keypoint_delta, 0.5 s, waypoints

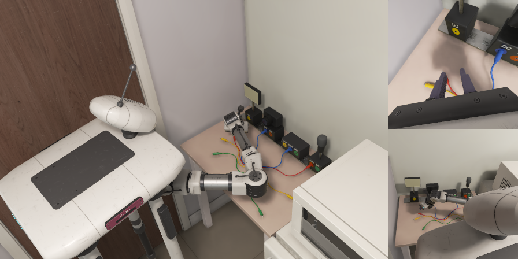R 43 1313 1409, 14 83 54, 97 -1 -24, 32. Base. Camera 1378, -10 67 74, 99 14 0

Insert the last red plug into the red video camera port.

R488529499461499491473499517 B500500500
